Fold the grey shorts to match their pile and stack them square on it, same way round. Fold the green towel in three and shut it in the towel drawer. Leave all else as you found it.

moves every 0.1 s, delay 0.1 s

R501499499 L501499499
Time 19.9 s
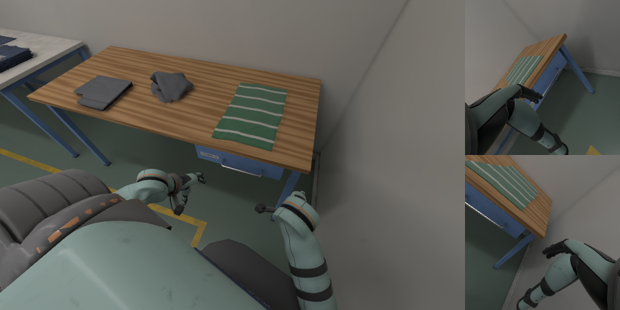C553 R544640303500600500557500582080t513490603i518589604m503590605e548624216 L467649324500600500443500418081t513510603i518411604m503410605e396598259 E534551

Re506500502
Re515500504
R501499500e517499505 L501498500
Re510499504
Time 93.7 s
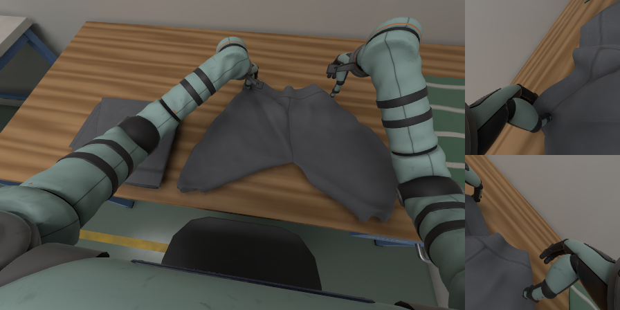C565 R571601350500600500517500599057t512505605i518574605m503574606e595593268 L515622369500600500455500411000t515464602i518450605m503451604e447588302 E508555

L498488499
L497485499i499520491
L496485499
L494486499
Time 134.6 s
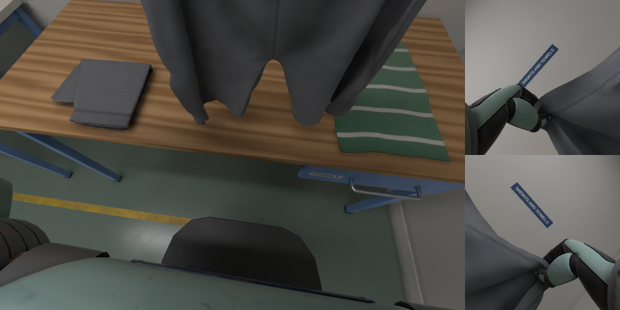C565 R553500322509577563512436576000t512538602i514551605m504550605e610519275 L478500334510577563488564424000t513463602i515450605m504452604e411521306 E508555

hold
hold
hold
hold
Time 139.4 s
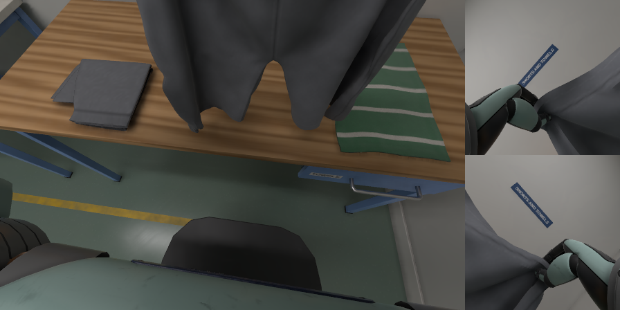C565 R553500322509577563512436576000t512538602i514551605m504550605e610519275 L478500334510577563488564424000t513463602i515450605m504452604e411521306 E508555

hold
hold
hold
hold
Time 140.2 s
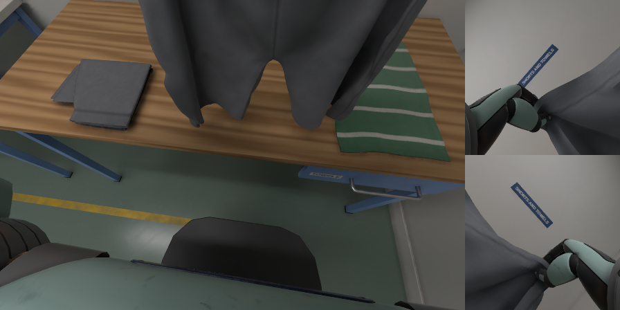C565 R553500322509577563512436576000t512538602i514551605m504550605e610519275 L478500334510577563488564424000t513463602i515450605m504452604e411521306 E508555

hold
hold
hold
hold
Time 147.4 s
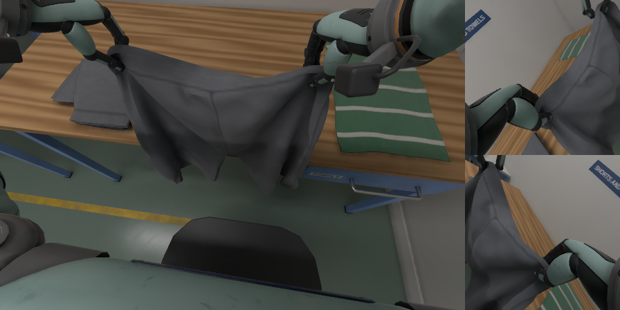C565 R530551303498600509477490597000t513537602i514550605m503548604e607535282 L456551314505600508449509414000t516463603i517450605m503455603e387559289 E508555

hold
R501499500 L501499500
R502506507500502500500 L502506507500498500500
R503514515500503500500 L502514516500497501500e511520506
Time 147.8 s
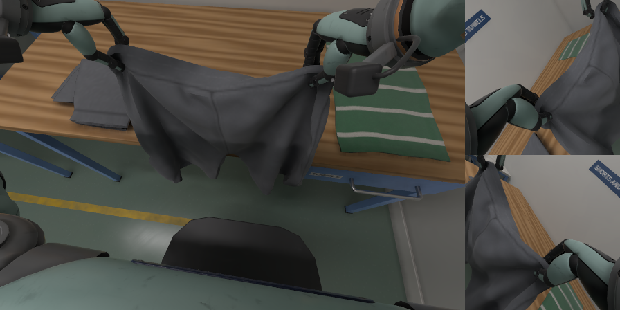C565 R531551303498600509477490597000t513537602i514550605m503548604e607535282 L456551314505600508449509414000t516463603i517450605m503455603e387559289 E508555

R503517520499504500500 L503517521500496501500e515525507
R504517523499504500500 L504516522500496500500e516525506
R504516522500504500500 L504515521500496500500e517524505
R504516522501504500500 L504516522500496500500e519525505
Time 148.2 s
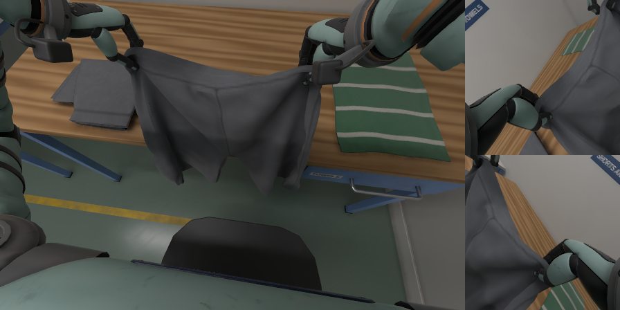C565 R532559312498600508482492598000t513537602i514550605m503548604e606544283 L457559323504600507454509412000t516463603i517450605m503455603e393568291 E508555

R504515522501504500500 L504515523500496500500e521525505
R504515523500504500500 L504515523500496501500
R504515523500504500500 L504515523500496501500e516517502
R503516522500504500500 L504515522501496500500e514515501
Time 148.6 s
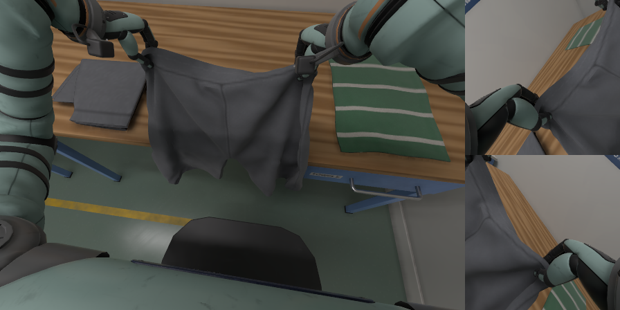C565 R534566322499600507488493599000t513536602i514550605m503548604e604555284 L459567334503600506459507409000t516463603i517450605m503455603e401578293 E508555

R503515521501504500500 L503514521501496500500e517517501
R503515520501503500500i503480491e491522500 L503514520500497500500e521518502
R503514519500503500500e490520500 L504514520500497501500
R504515519 L504515519500497501500
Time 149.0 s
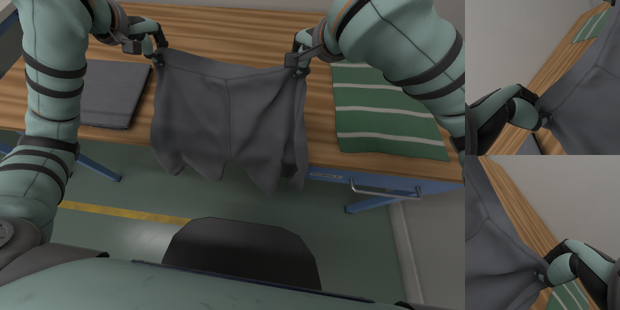C565 R535574332499600507494493600000t513536602i514550605m503548604e600564284 L461574344503600506464506407000t516463603i517450605m503455603e408585293 E508555

R503514519500502500500t503525486 L503514519500498500500
R503514519500503500500 L503514519500498500500
R503514519500503500500 L503513519500497500500
R503514519500502500500 L503513519500497500500
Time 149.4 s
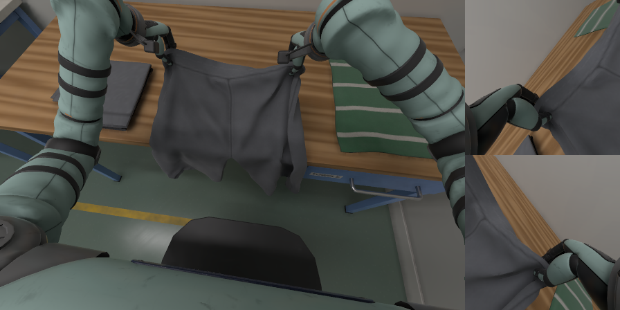C565 R536581342500600505498495600000t514536602i516550605m503548605e597570283 L462581353502600504467505406000t516463603i517450605m503455603e415590294 E508555

R503513519500502500500 L503513519500498501500e515506502
R503513519499502500500 L504513519500498501500
R504513519499502500500 L504513519500498500500
R503512519500502500500 L503513520500498500500
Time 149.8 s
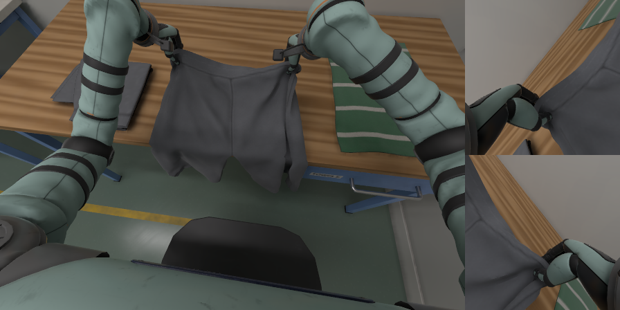C565 R538588351500600503501497600000t514536602i516550605m503548605e594573284 L464588362501600503471503404000t516463603i517450605m503455603e421592295 E508555

R503512520500503500500 L503512520500497500500
R503512520 L503512520500497500500
R503512520500502500500i500480491 L503512519500498500500
R503512520500503500500 L503511519500498500500
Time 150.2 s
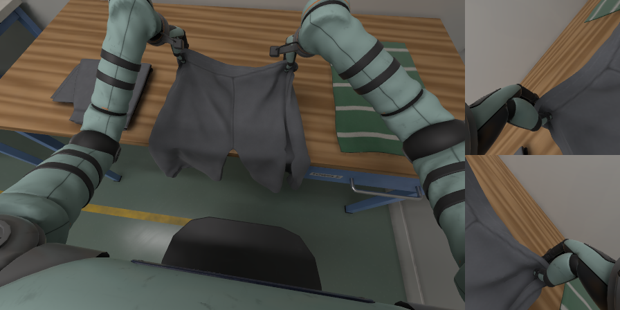C565 R539594359500600502504498600000t514536603i516550605m503548605e590573286 L465594370501600502474502403000t516463603i517450605m503455603e424591297 E508555

R503512519500502500500 L503511520500497500500
R504511520500502500500m501491496 L503512521500498501500
R504511520500502500500 L503511520500498501500
R503511519500502500500 L503509518500498500500
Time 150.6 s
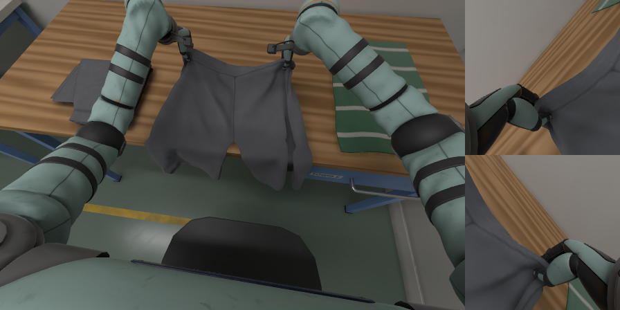C565 R541601369500600500508500600000t515536603i518549605m503548604e584573288 L466601381500600500477500403000t516463603i517450605m503455603e428588300 E508555

R502505511 L502505511
L501500503501499500500
hold
hold
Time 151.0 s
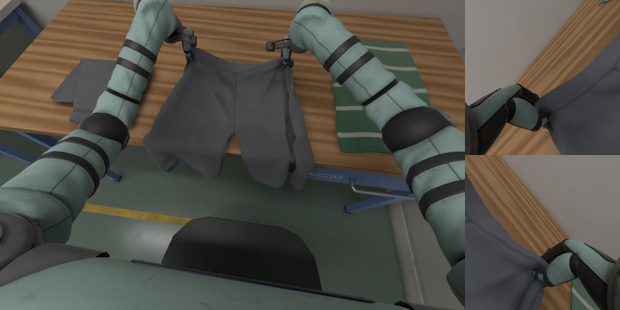C565 R542604375500600500509500600000t515536603i518549605m504548605e581572289 L467605387500600500480500402000t516463603i517450605m503455603e431586302 E508555

L500498498
R500499499
hold
hold
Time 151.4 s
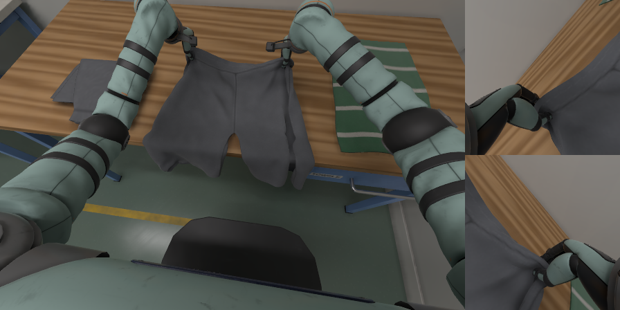C565 R542604375500600500509500600000t515536603i518549605m504548605e581572290 L467604387500600500480500402000t516463603i517450605m503455603e431586302 E508555

hold
hold
hold
hold
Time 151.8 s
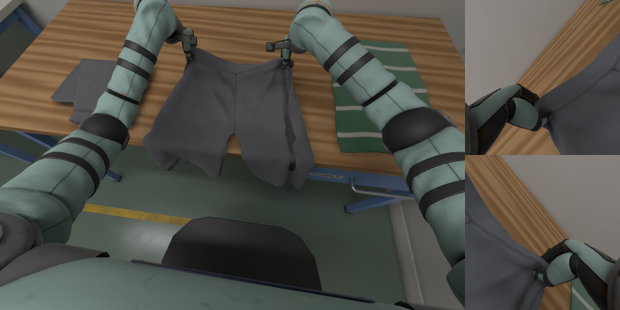C565 R542604375500600500509500600000t515536603i518549605m504548605e581572290 L467604386500600500480500402000t516463603i517450605m503455603e431586302 E508555

hold
hold
hold
hold
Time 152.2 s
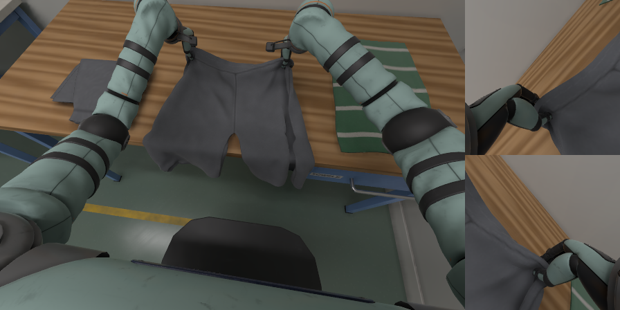C565 R542604375500600500509500600000t515536603i518549605m504548605e581572290 L467604386500600500480500402000t516463603i517450605m503455603e431586302 E508555

hold
hold
hold
hold
hold
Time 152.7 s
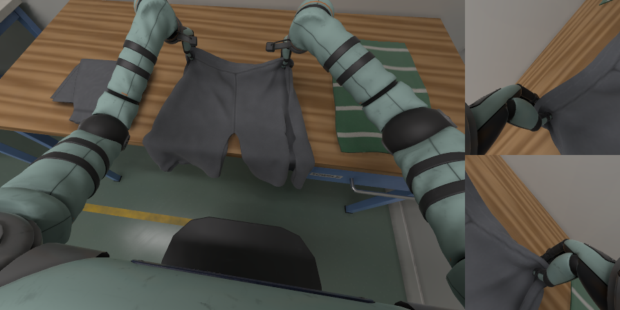C565 R542604375500600500509500600000t515536603i518549605m504548605e581572290 L467604386500600500480500402000t516463603i517450605m503455603e431586302 E508555

hold
hold
B501500500
B509500500
B521500500
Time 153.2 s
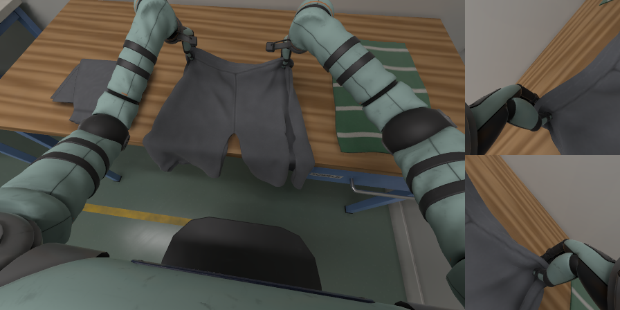C565 R542604375500600500509500600000t515536603i518549605m504548605e581572290 L467604387500600500480500402000t516463603i517450605m503455603e431586302 E508555

B532500500
B542500500
B548500501
B551500501
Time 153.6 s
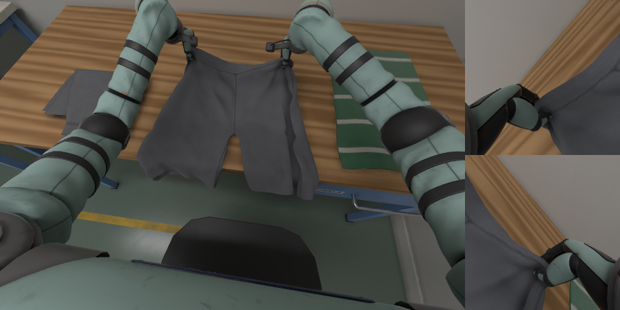C565 R542605376500600500509500600000t515536603i518549605m504548605e580572288 L467605387500600500480500402000t516463603i517450605m503455603e431586300 E508555

B550500500
B545500500
B537500501
B526500501
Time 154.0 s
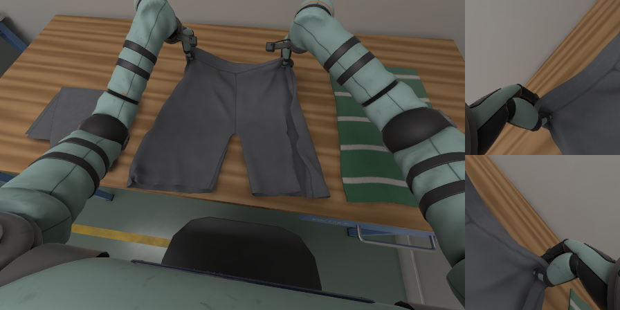C566 R541605374500600500510500600000t515536603i518549605m504548605e580572286 L467605386500600500480500402000t516463603i517450605m503455603e430586299 E508555

B513500500
hold
hold
hold
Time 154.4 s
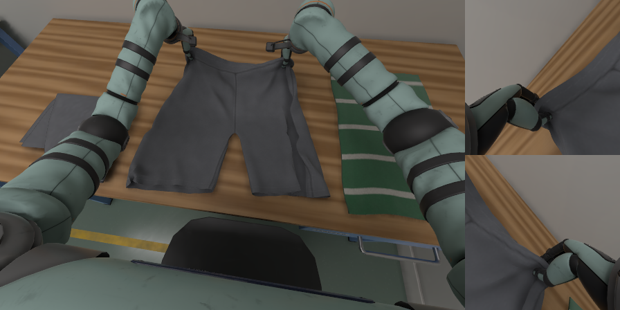C565 R541604374500600500510500600000t515536603i518549605m504548605e581572289 L467604386500600500480500402000t516463603i517450605m503455603e430586301 E508555

hold
hold
hold
hold
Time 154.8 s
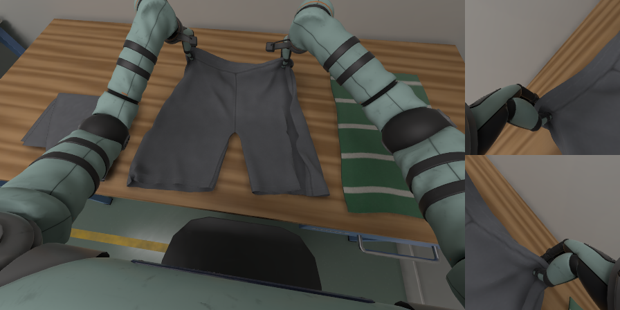C565 R542605375500600500509500600000t515536603i518549605m504548605e581572290 L467605387500600500480500402000t516463603i517450605m503455603e431586302 E508555

hold
hold
hold
R500500499 L500499499
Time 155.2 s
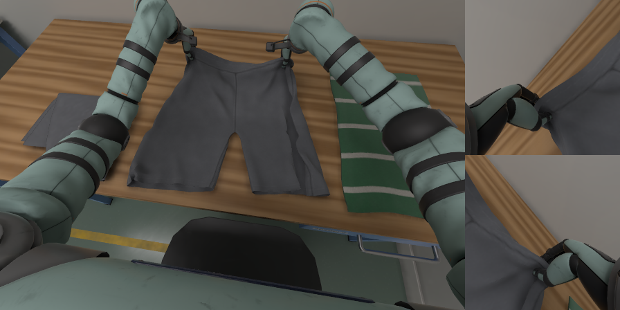C565 R542604375500600500509500600000t515536603i518549605m504548605e581572290 L467604387500600500480500402000t516463603i517450605m503455603e431586302 E508555

R501505500 L500504500
R502510501 L500510501
R503512502 L500513502
R503513502 L500513502
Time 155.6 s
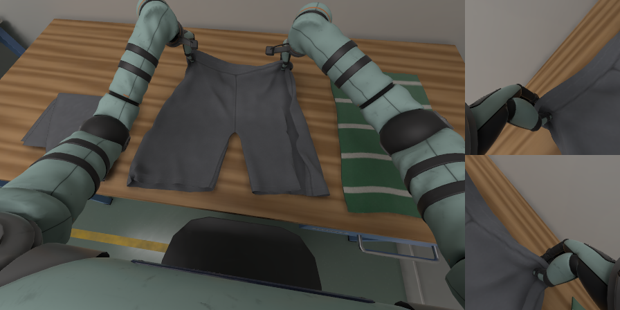C565 R542608376500600500509500600000t515536603i518549605m504548605e580573289 L467608387500600500480500402000t516463603i517450605m503455603e431587301 E508555

R503513501 L500513502
R502513501 L500513502
R502513502 L501513502
R503512501500501500500 L500511502
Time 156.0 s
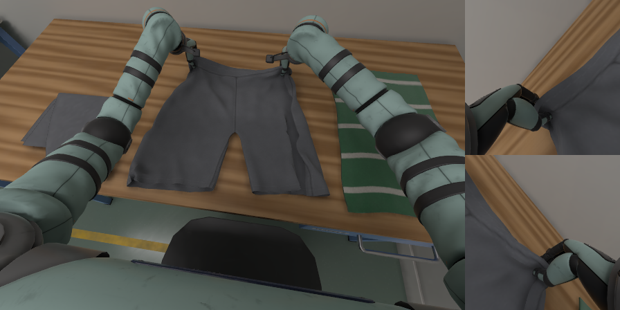C565 R543614377500600500509500600000t515536603i518549605m504548605e579575289 L467614389500600500480500402000t516463603i517450605m503455603e431588301 E508555

R502507500 L500506500
hold
hold
L500498499
hold
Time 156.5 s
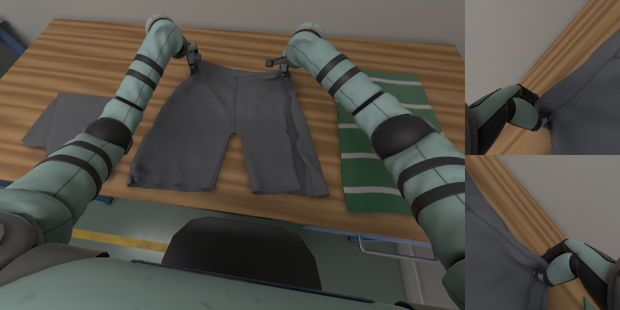C565 R544618378500600500510500599000t515536603i518549605m504548605e578576289 L467618389500600500480500402000t516463603i517450605m503455603e432588300 E508555

Li499521490
Lt500482491i499517493m501504499
L500499498t498497499i500507498m500498501
Lt497510502i501499500m500493502
L501499499t497511502i501498500m500493502
Lt497512502i500497500m500493502
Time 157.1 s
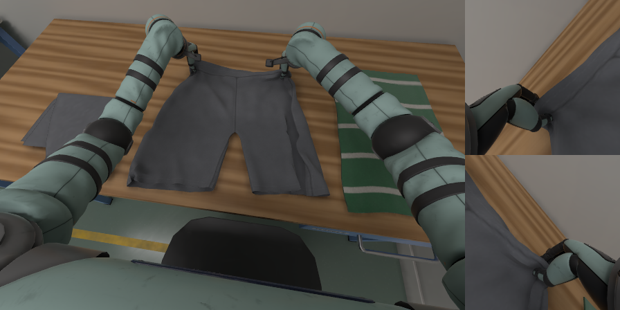C565 R544618378500600500510500599000t515536603i518549605m504548605e578576289 L467618389500600500480500402002t515465603i518450605m503452604e432588300 E508555

Lt499506500m500497500
L500498498t500502500i500499500m500499500
Lt500501500i500498500m500499500
Lt500502500i500497500m500498500
L500499499
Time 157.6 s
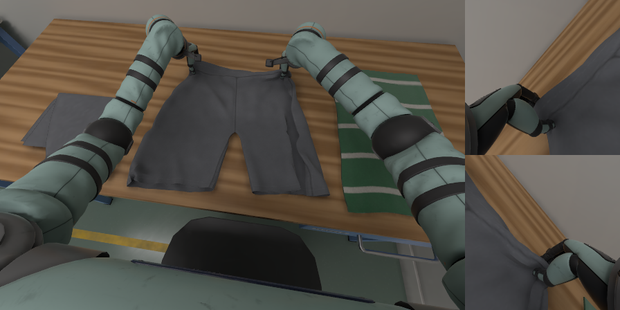C565 R544618378500600500510500599000t515536603i518549605m504548605e578576289 L467618389500600500480500402016t513475605i518447605m503446605e432588300 E508555

hold
Lt500502500i500498500m500498500
Lt500504500i500496500m500496500
hold
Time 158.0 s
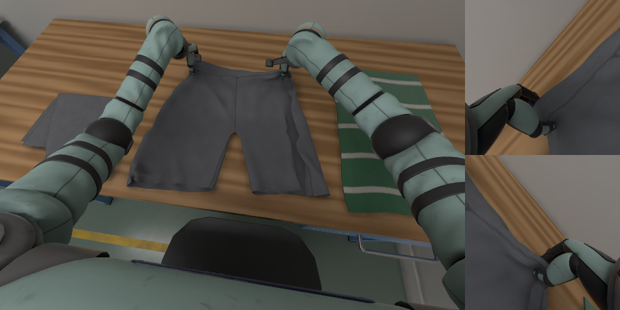C565 R544618378500600500510500599000t515536603i518549605m504548605e578576289 L467619389500600500480500402021t512478605i518443605m503444605e432588300 E508555

Li500498500
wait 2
Lt500502500i500498500m500498500
Lt500504500i500497500m500496500
Li500497500
Lm500498500
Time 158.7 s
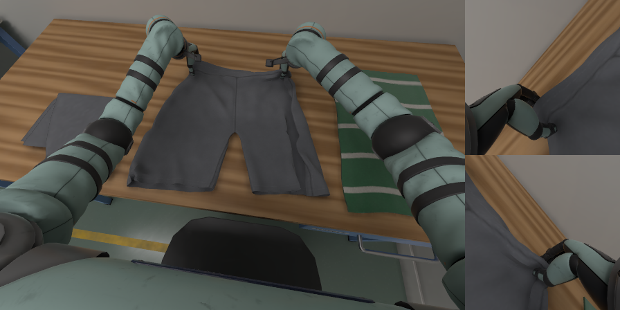C565 R544618378500600500510500599000t515536603i518549605m504548605e578576289 L467618389500600500480500402030t512482605i518439605m503439605e432588300 E508555

Li500498500m500499500
Lt501504500i500496500m500497500
hold
Lm500497500
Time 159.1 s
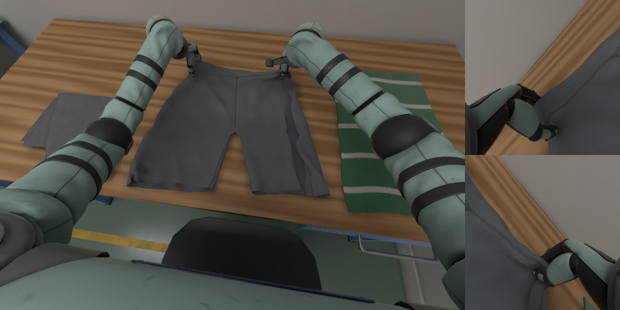C565 R544618378500600500510500599000t515536603i518549605m504548605e578576289 L467618389500600500480500402038t513486605i518435605m503436605e432588300 E508555

Lt500501500
hold
Lt500502500i500498500m500498500
Lt500504500i500496500m500497500
Li500497500m500497500
hold
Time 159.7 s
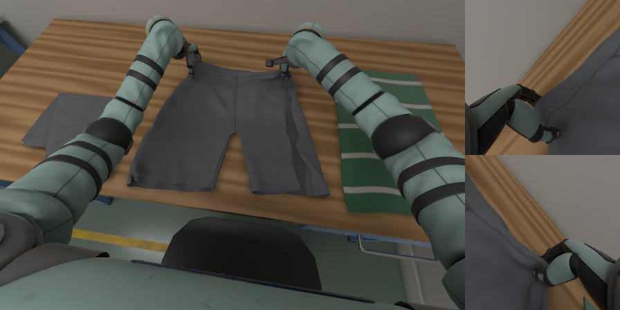C565 R544618378500600500510500599000t515536603i518549605m504548605e578576289 L467618389500600500480500402046t513490605i518431605m503432605e432588300 E508555

L500497498t500502500i500498500m500498500
L501490498t500502500m500498500
L501483497t500502500i500498500m500498500
L501477496t500502500i500498500m500497500
L502475495500501500500t500502500i500498500m500498500
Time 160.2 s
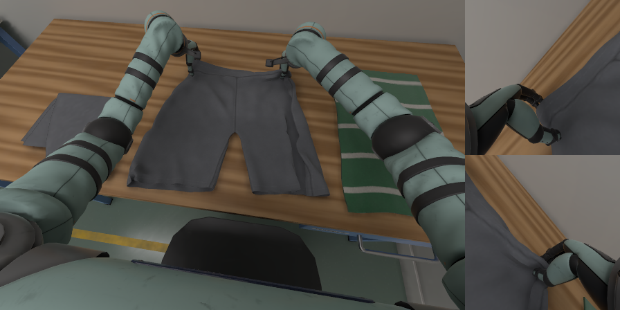C565 R544618378500600500510500599000t515536603i518549605m504548605e578576289 L467615389500600500480500402051t513492605i518429605m503429605e432588301 E508555

L504478493500504500500
L506482489499508500500
L509485484499509500500
L513487480500509500500
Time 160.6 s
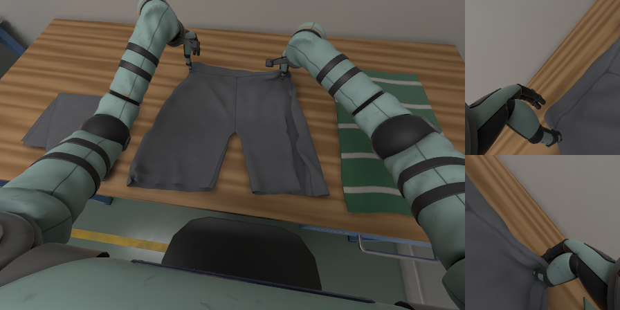C565 R544618378500600500510500599000t515536603i518549605m504548605e578576289 L469606386500600500474500404054t513494605i518427606m503427605e431586302 E508555

L516490476500509500500
L516492475500508500500
L510495484499505500500
L503497494
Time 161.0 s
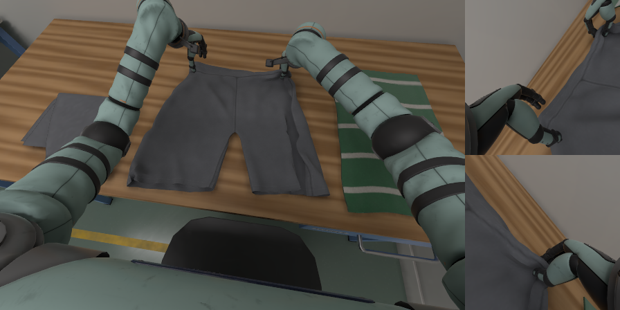C565 R544618378500600500510500599000t515536603i518549605m504548605e578576289 L475602377500600501461501408054t513494605i518427605m503427605e430590299 E508555

hold
hold
hold
L501498499e486489505
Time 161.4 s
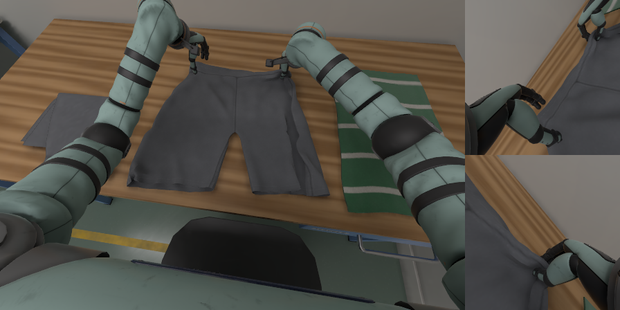C565 R544618378500600500510500599000t515536603i518549605m504548605e578576289 L476602375500600500460500408054t513494605i518427605m503427605e430590299 E508555

Le472477508
Le471471508
Le474469508
Le477468508
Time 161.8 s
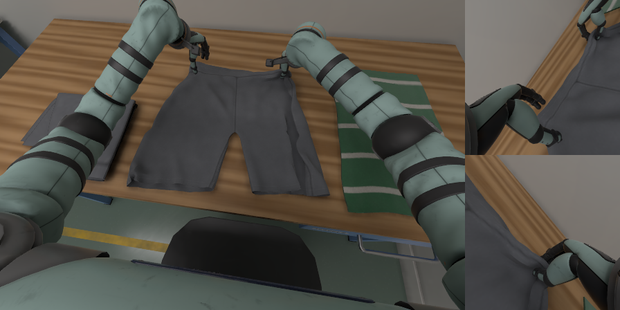C565 R544618378500600500510500599000t515536603i518549605m504548605e578576289 L476602376499600500460500408054t513494605i518427605m503427605e421582302 E508555

Le481467508
Le487470506
L500498499500500499500
hold
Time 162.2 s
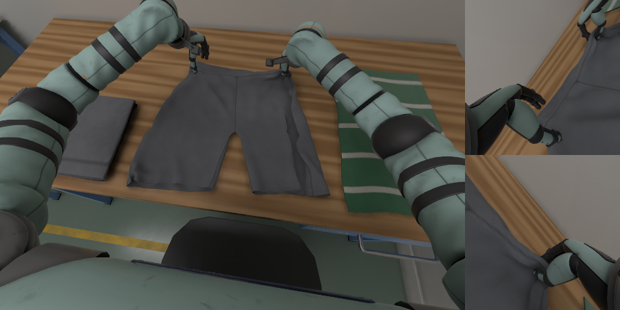C565 R544618378500600500510500599000t515536603i518549605m504548605e578576289 L476602375499600500460500408054t513494605i518427605m503427605e412568305 E508555

hold
hold
L509496486500506500500
L518493472500512500500
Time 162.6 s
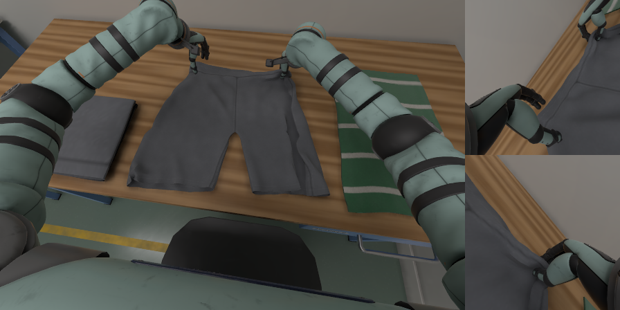C565 R544618378500600500510500599000t515536603i518549605m504548605e578576289 L476602376500600500460500408054t513494605i518427605m503427605e412567305 E508555

L521492468500514500500
L521493469500514500500
L522495469500514500500
L522496469499515500500
